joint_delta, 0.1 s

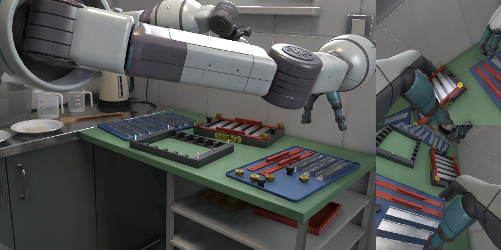R joints 102 40 -64 50 102 -85 -72, 889 -380 147, -3 -7 -100, 21 98 -8, 119, tips 21 -14 152, 30 130 154, 6 130 155. L joints 117 17 -86 90 54 -84 74, 816 -117 243, 0 0 -100, -100 0 0, 119, tips 21 13 152, 30 -130 154, 6 -130 154. Torso joints 435. Base. Camera -315 -945 477, 69 67 -27, 71 -71 2

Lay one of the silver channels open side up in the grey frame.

R512481495480508474453500t500500500i500500500m500500500 L501500501501500499500500 T499 B500500500
